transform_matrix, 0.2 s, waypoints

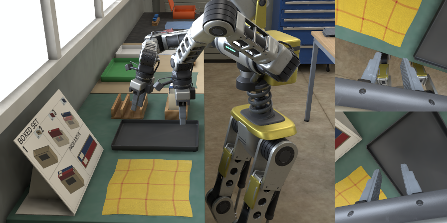R 420 -186 175, 22 -16 -96, -72 -70 -5, 38. L 316 47 200, 0 1 -100, -29 -96 -1, 38. Base. Camera 786 1311 826, -29 -87 -40, -95 32 -3
right matrix: 0.664 -0.716 0.215 0.420 -0.700 -0.696 -0.159 -0.186 0.264 -0.046 -0.964 0.175; gripper: 0.038
left matrix: 0.957 -0.291 -0.004 0.316 -0.291 -0.957 0.006 0.047 -0.005 -0.005 -1.000 0.200; gripper: 0.038
base: 0.000 0.000 0.000

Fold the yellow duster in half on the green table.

right matrix: 0.745 -0.619 0.248 0.451 -0.601 -0.785 -0.150 -0.151 0.288 -0.037 -0.957 0.149
left matrix: 0.946 -0.325 0.001 0.309 -0.325 -0.946 -0.001 0.039 0.001 0.001 -1.000 0.162
